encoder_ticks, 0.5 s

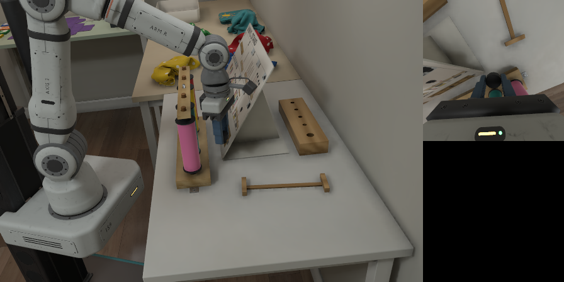R joints -20 7 114 -1 58 -156, 461 142 106, 1 0 -100, -6 -100 0, 32. Torso joints 332. Camera 734 -673 623, -30 80 -53, 95 29 -9
1824,2133,3350,2042,2703,269,32,332

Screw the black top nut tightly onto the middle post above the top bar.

1699,2022,3229,2047,2935,196,26,332
